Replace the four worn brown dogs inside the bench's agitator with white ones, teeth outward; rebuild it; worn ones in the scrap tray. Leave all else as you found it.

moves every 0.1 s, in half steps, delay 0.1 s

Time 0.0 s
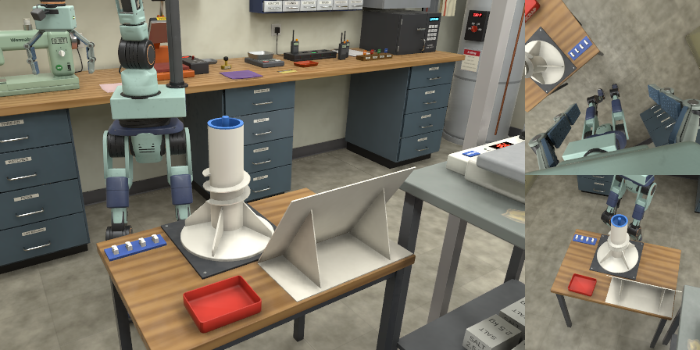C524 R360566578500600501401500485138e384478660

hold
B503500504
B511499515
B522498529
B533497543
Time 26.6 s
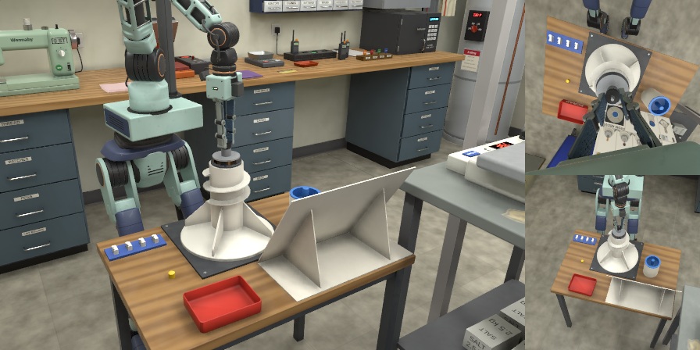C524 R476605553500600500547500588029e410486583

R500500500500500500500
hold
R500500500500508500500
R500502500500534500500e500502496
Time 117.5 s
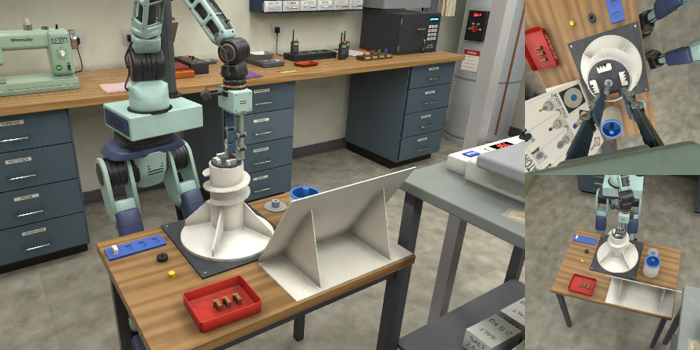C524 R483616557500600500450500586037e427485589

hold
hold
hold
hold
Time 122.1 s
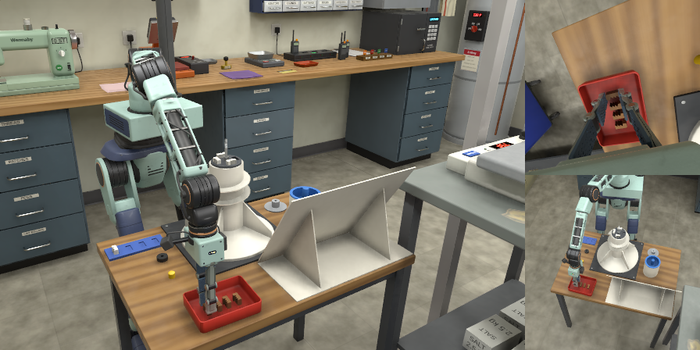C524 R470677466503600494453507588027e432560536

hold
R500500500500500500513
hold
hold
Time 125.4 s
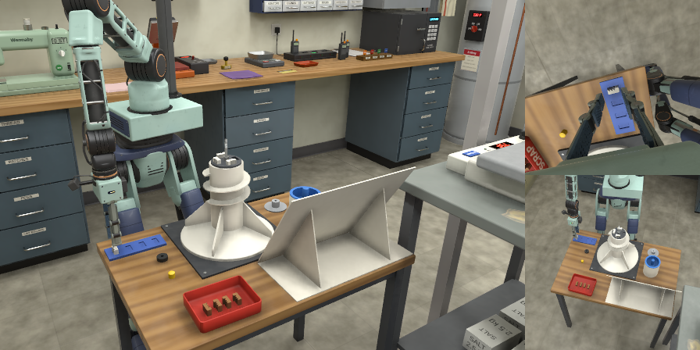C524 R397670528501600499449501586040e391515550

R500514500
hold
R500500500
hold
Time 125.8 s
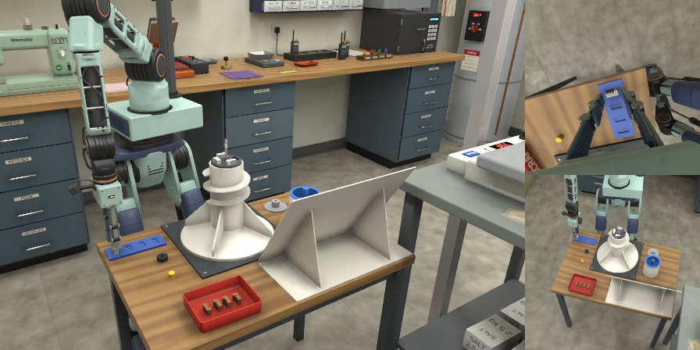C524 R396673529500600500449501586040e392518549

R500502500
R501508497
R501516497
R501518497
R499516498
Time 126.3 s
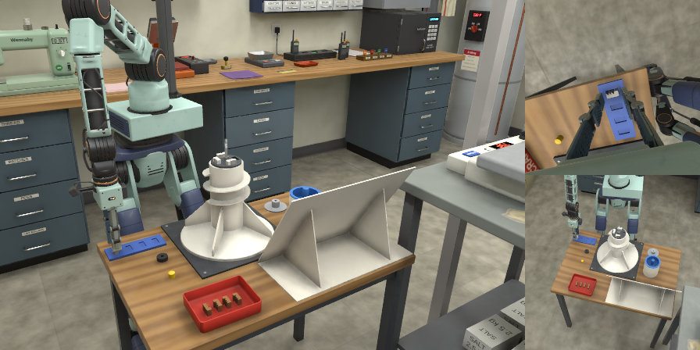C524 R397675528500600500449500586040e392519547

R500510500
hold
R500500500
hold
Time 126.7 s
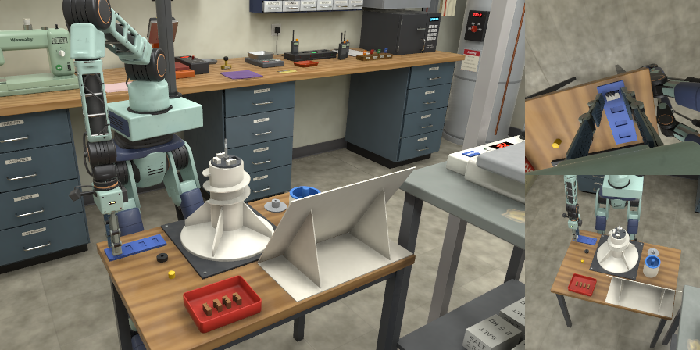C524 R397678528500600500450500586040e393521546

R500500500500500500475
hold
hold
hold
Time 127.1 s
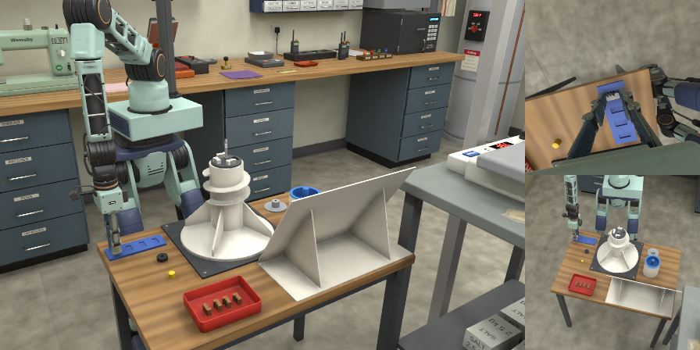C524 R397678528500600500450500586028e393521546

hold
hold
hold
hold
R500488500
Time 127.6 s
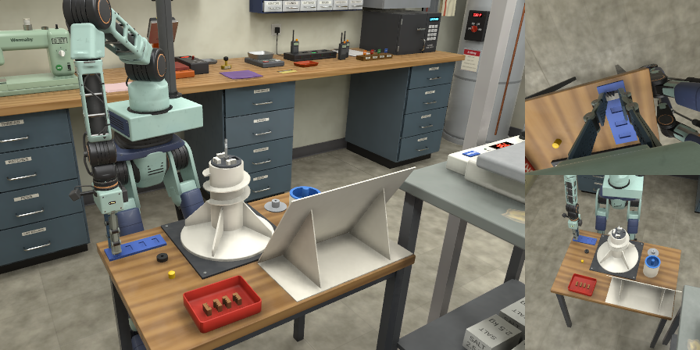C524 R397678528500600500450500586027e393521546

R503476501500498500500
R512464504500490500500
R523456508501480502500
R528452510503470501500
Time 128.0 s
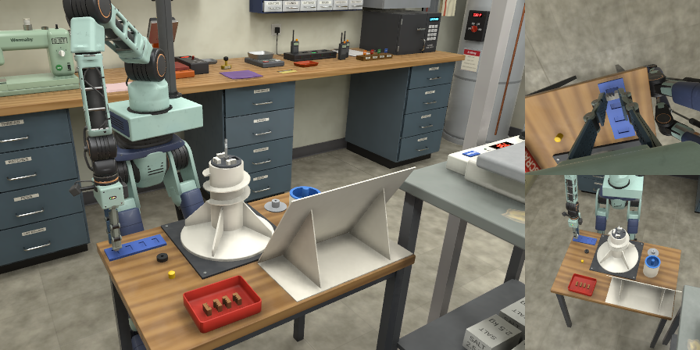C524 R398673529500600499447501585027e393517549

R530450509502464499500
R530450509500462500500e488460535
R532450511500462500500e488464535
R532452511502464499500e492466533
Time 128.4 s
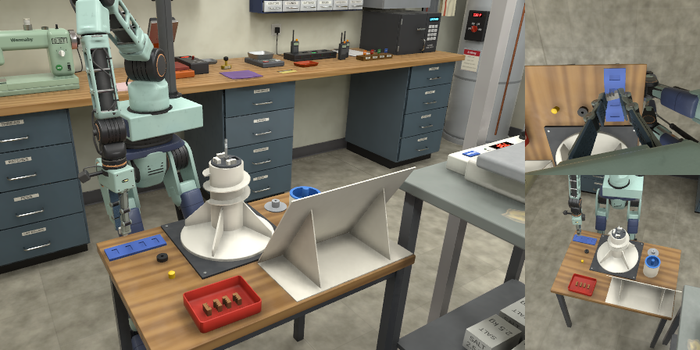C524 R404662531500600500427500568027e394508556

R532452511502462499500e491468536
R532452511502462499500e491470536
R532452511500464500500e490470534
R533452512500464500500e490472534
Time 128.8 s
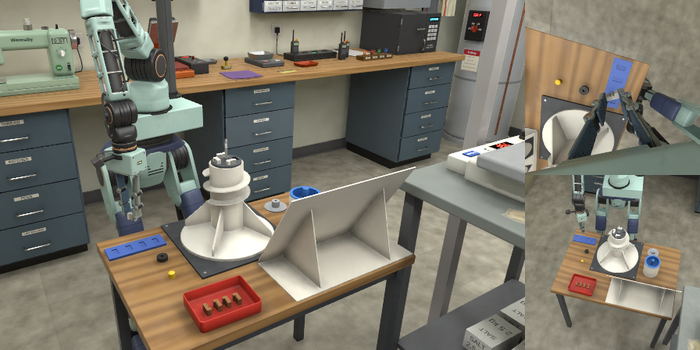C524 R411651533500600500411500545027e393500564

R532454511501462497500e492476533
R535452512501462497500e493476535
R535452512500462500500e495478535
R534454510500462500500
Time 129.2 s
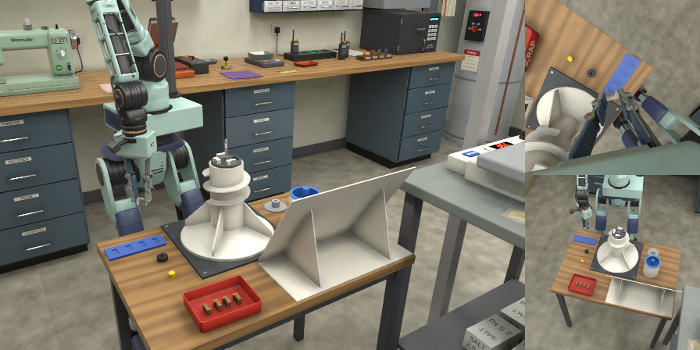C524 R418640536500600500402500518027e391494572

R534454510502464499500
R535454512502464499500
R535456512500462500500
R537454511500462500500
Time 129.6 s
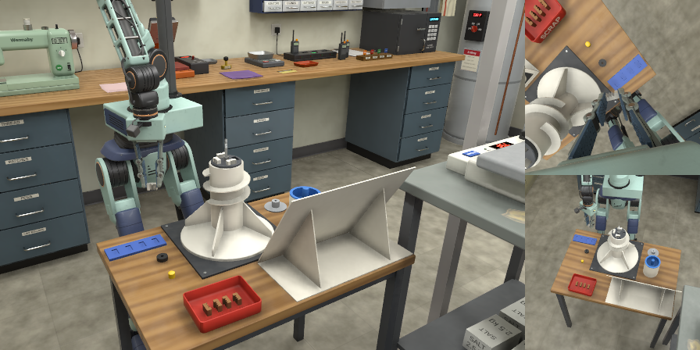C524 R426629538500600500401500489027e391489579

R538454513502462499500
R537454511502462499500
R537456511500462500500
R537456511500462500500e498492522
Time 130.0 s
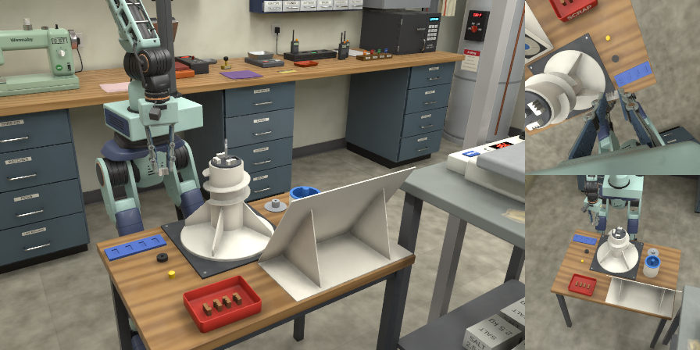C524 R434619541500600500408500461027e393485586

R537456511502464499500
R537456511502464499500
R539456512500462500500
R542458513500462500500
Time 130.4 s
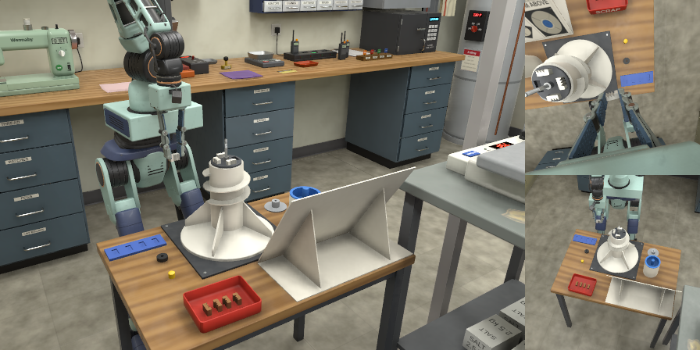C524 R442609544500600500423500437027e393483591

R542458513502462499500
R542460513502462499500
R540462514500464500500e495502498
R543462515500464500500
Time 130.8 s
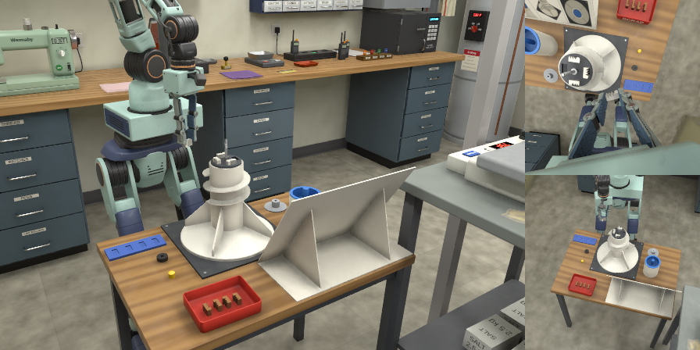C524 R451600547500600500444500417027e394482594

R544462512500462500500
R546464513502462499500
R547468515502462499500
R550474516500462500500
